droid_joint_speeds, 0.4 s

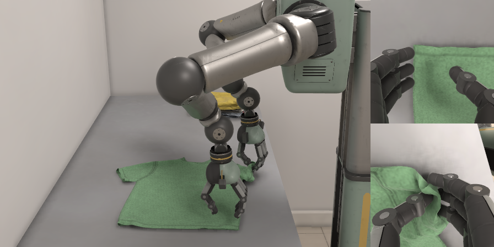R joints 71 34 -126 134 -62 -39 23, 201 -160 37, -8 2 -100, -94 34 8, 2, tips 0 -7 142, 23 4 145, 0 13 147, -23 7 145. L joints 81 40 -124 131 -62 -27 -6, 272 186 59, -7 0 -100, 100 -2 -7, 46, tips 0 32 145, 23 -31 146, 0 -32 146, -23 -32 146. Torso joints 836. Base. Camera 196 1463 763, 13 -93 -33, -99 -13 -3

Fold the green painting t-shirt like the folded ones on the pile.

[0.00, 0.00, 0.00, 0.00, 0.00, 0.00, 0.00, 1.00, 0.000, 0.000, 0.000, 0.000, 0.000, 0.000, 0.000, 0.000, 0.000, 0.000, 0.000, 0.000, -0.13, -0.07, -0.05, -0.04, 0.07, -0.21, -0.02, 0.68, 0.000, -0.011, 0.000, 0.000, 0.005, 0.000, 0.000, 0.006, 0.001, 0.000, 0.006, 0.001, 0.000, 0.000, 0.000, 0.000]
